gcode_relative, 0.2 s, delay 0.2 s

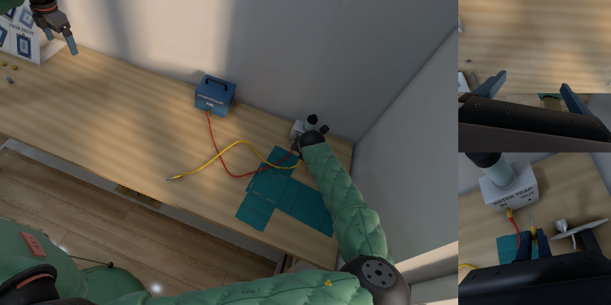R 950 -406 67, 50 4 -87, 8 -100 0, 13. L 627 463 306, 0 0 -100, 0 -100 0, 110. Base. Camera 211 -423 952, 51 24 -82, 56 -82 11

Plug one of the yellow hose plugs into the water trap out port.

T1 G91 G1 X6.0 Y1.5 Z-8.7 A-0.2 B0.1 C0.6 S0.3
T2 G91 G1 X0.6 Y0.5 Z-0.6
